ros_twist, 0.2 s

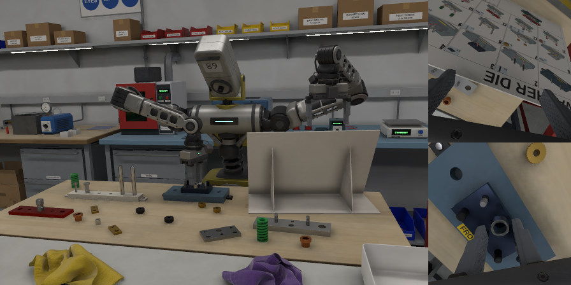R 309 -70 70, 0 0 -100, 94 -34 0, 32. L 335 395 294, 0 0 -100, -33 95 0, 110. Base. Camera 1572 344 467, -95 -25 -19, -25 97 -4

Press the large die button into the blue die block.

right_twist: {linear: {x: 0.001, y: -0.003, z: 0.013}, angular: {x: 0.00, y: 0.00, z: 0.00}}
right_gripper: {position: 0.032}
left_twist: {linear: {x: 0.000, y: 0.000, z: 0.000}, angular: {x: 0.00, y: 0.00, z: 0.00}}
left_gripper: {position: 0.110}
cmd_vel: {linear: {x: 0.000, y: 0.000}, angular: {z: 0.00}}
